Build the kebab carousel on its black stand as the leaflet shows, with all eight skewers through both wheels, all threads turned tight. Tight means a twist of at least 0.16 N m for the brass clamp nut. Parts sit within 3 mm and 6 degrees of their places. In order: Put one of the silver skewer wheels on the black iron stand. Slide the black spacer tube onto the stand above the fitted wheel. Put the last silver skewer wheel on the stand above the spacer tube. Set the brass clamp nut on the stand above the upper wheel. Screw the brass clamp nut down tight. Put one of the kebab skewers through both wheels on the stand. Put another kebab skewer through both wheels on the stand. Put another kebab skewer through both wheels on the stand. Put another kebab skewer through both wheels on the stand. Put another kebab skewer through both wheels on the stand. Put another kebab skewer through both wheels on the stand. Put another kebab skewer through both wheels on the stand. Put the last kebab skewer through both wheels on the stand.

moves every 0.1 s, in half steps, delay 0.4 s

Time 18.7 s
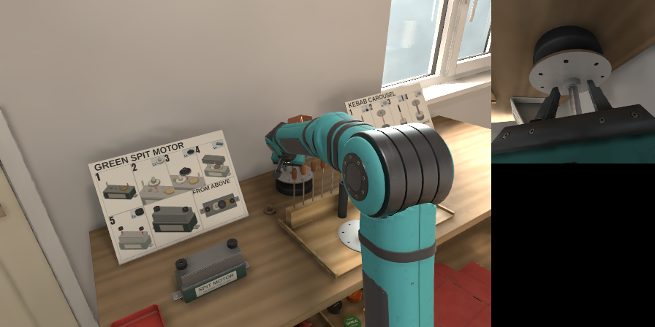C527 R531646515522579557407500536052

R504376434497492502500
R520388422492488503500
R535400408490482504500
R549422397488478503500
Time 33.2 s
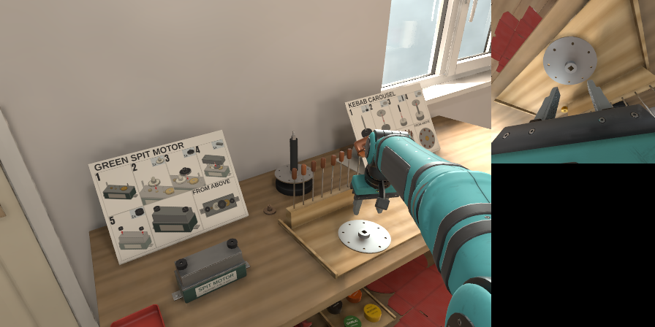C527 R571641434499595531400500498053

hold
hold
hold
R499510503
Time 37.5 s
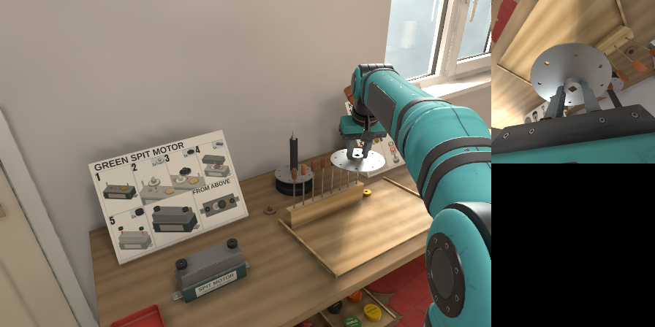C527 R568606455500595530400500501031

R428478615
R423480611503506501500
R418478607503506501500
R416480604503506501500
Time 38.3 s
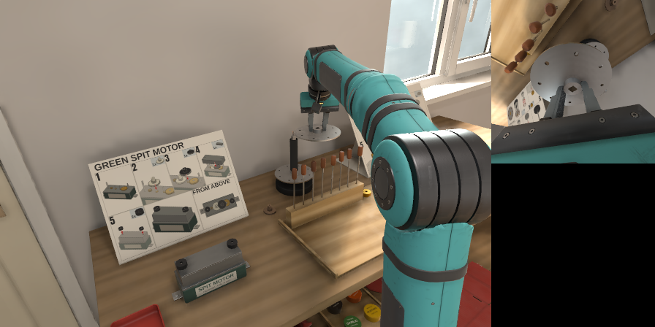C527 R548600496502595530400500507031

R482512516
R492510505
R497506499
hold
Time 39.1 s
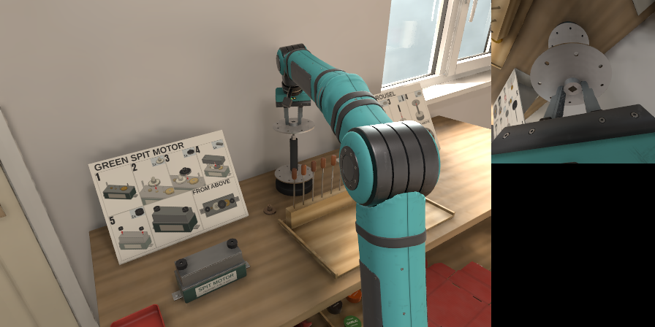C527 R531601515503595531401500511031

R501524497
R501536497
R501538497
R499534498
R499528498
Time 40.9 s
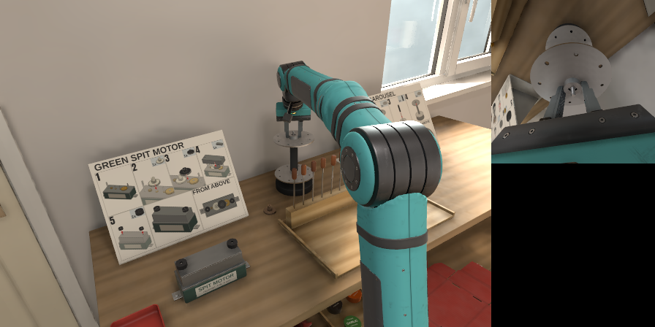C527 R531613515503595531401500511041

R498446482
R499418472500502500500
R507406470500506500500
R517412471496512500500
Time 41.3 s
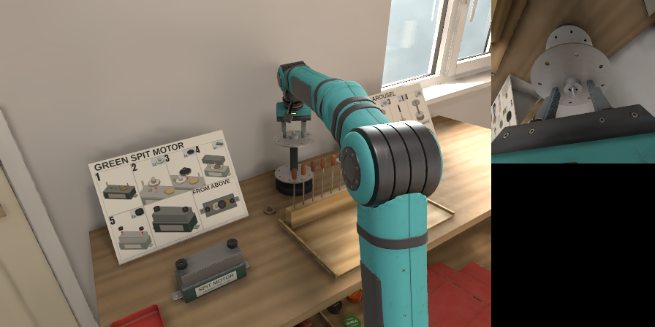C527 R532613515503595531401500511052

R533440482494520501500
R551480499489528502500
R567514510486536504497
R578536515484542505500
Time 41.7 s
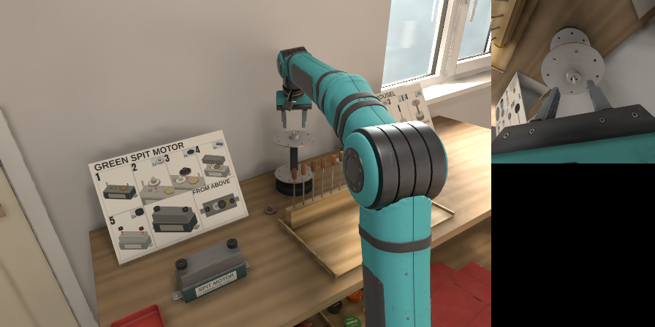C527 R532600511504595530401500512052

R581546513483544506500
R581550509483546506500
R578550504484546508500
R575550500484546508500
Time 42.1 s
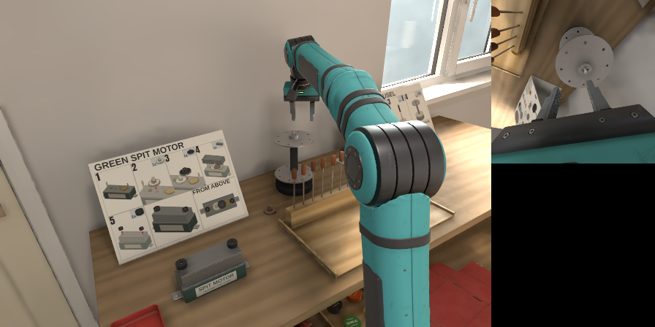C527 R539596511506597525403500526049

R572550495485546510500
R571550489486546511500
R569550485487546513500
R567548479487546513500
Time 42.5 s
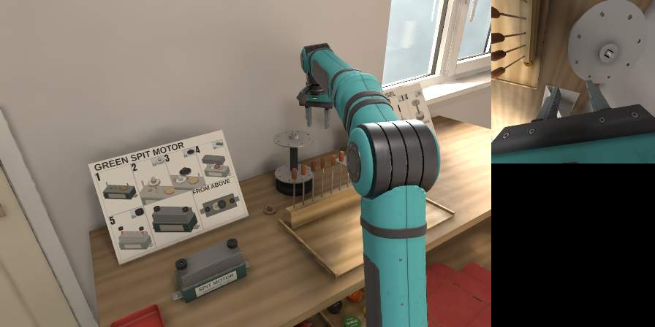C527 R554606513507599512415499553049

R564548474488546515497
R561550469488546515500
R559548466491546515500
R558548461491546515500
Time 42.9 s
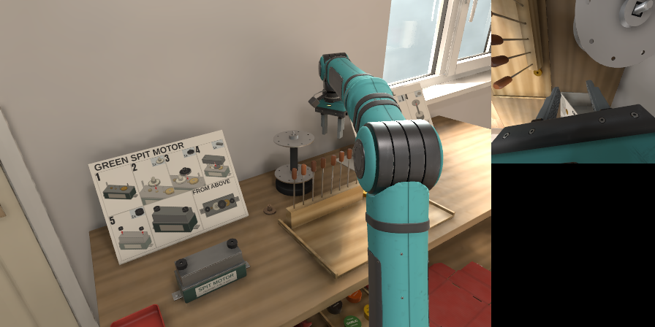C527 R566615512502600503432499574049

R555548456493546516500
R552548451493546516500
R552548447496546517500
R549548443496546517500
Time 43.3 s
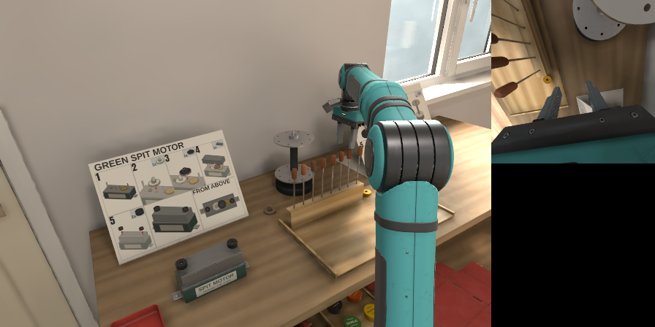C527 R575622508494600497452500588046

R547550440497546518497
R544550435499544517500
R536552440501540516500
R521560451500532512497
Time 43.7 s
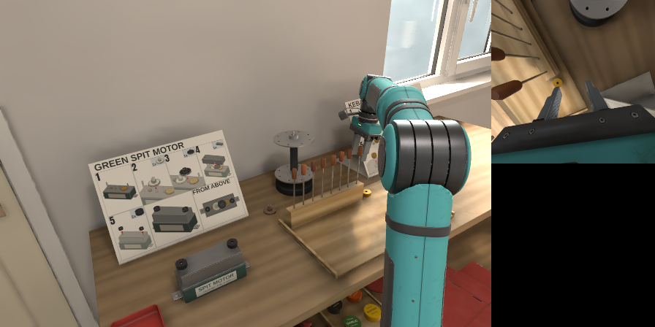C527 R586632500482598497480500598046

R508556467500522507497
R500546481499512503497
R496528490
R495514496
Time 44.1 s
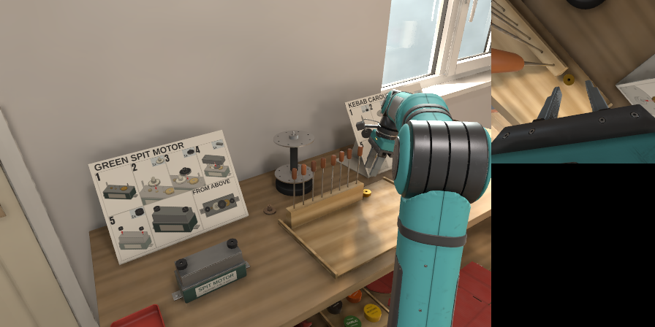C527 R592640491472596501503500600046

hold
R497500499
hold
hold
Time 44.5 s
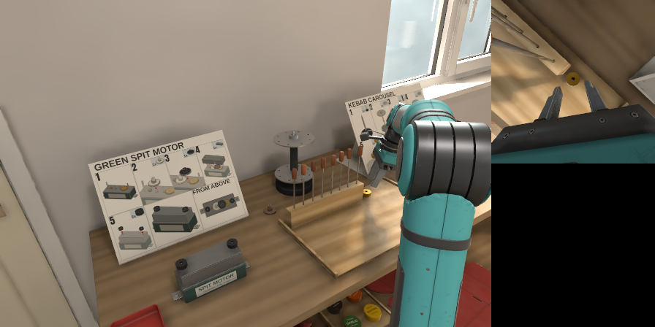C527 R593649487469595504513500599043

R494510499
R490522499
R484540501
R481548500
R483544499
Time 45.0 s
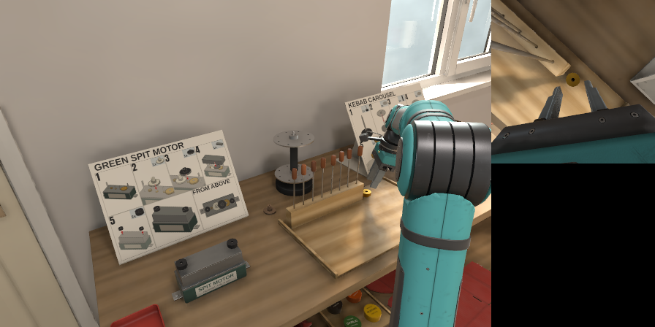C527 R593650487469595504513500599043

R487532498
R493518497
R496508498
hold
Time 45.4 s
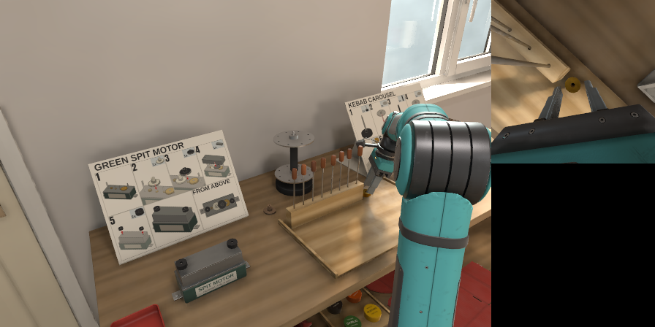C527 R591656488469595504513500599043

hold
R499498498500500500460
R499498498500500500460
R499498498500500500465
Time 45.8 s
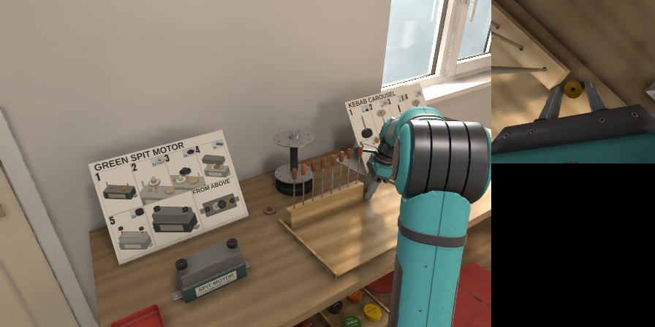C527 R589660488469595504513500599043

hold
hold
hold
R499482498
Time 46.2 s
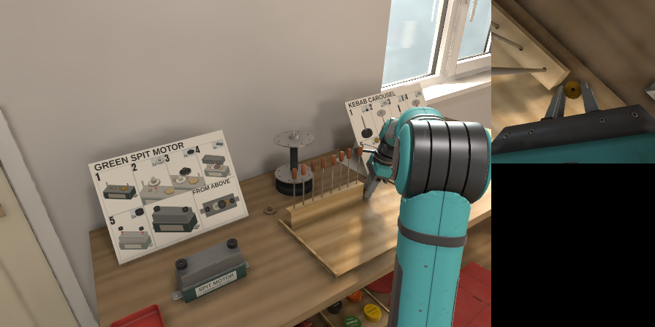C527 R589660488469595504513500599029

R499462498
R497430499
R497402499
R494380501500498500500
R492368505
R487362510501496502500
R482364516501496502500
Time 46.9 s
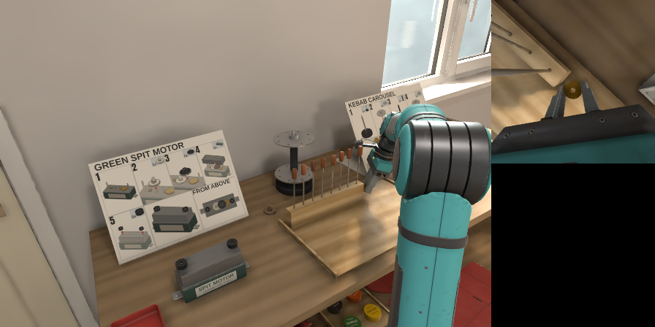C527 R589656488470595504513500599029

R471376525501492502500
R459392537500490500500
R442420550500486500500
R428440562500482500500
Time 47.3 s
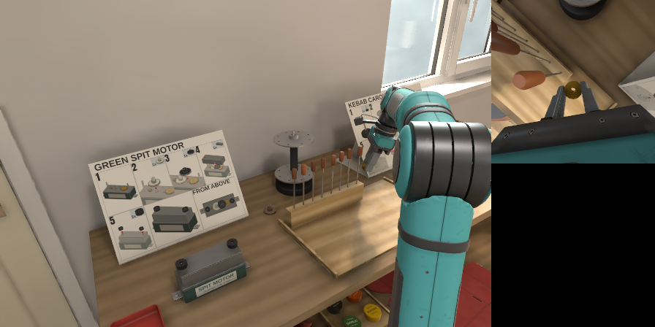C527 R588632489470595503511500599029

R412454567501480502500
R397456566501478502500
R388456558501476502500
R381454551500476500500
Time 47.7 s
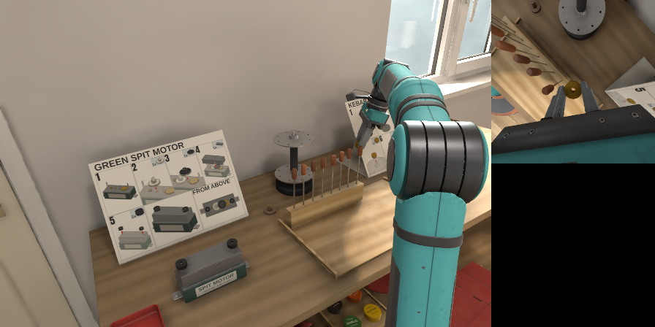C527 R581616496470595502505500600029

R375454542500476500500
R375454533501476502500
R376456523501476502500
R382460515499478503500
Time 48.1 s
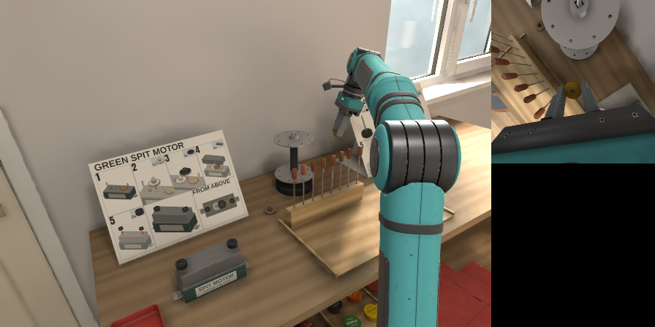C527 R564609507470595497492500600029

R399474509498482501500
R423488505498486501500
R453502501
R476510499501496502500
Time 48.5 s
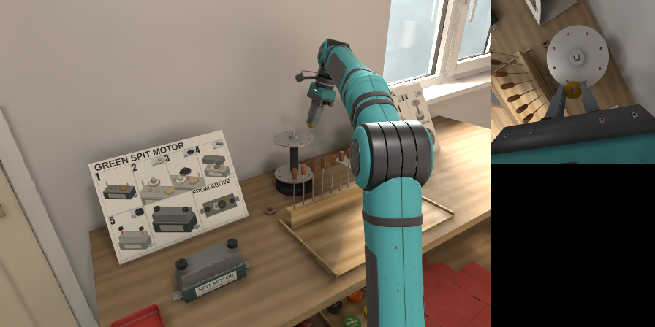C527 R544602513470595493478500598029

R490510499
R496506498
hold
hold
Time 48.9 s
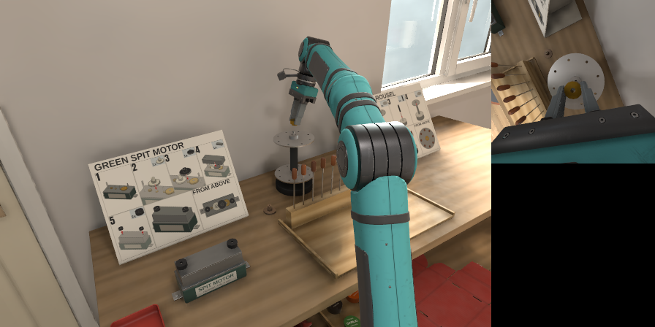C527 R532600514471595490471501596029

hold
R498508497
R498520497
R499526498
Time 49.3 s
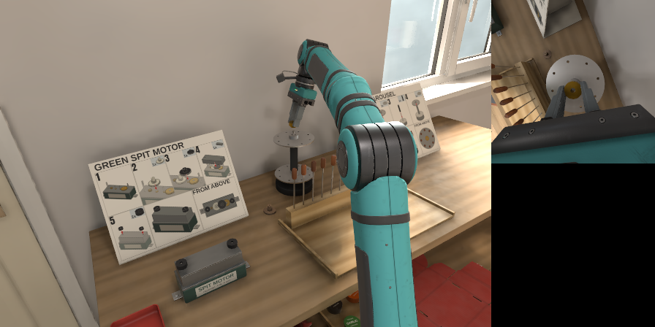C527 R531602514470595491471500596029

R499522498502500499500
R501518497
R500514496
R498510497
R499506498
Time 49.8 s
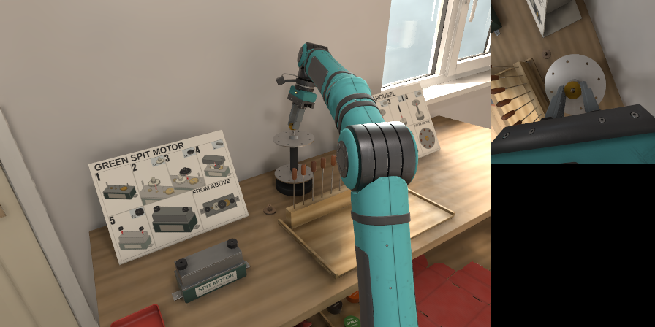C527 R531605514470595491471500596029

R499502498
hold
hold
R499502498500500500513
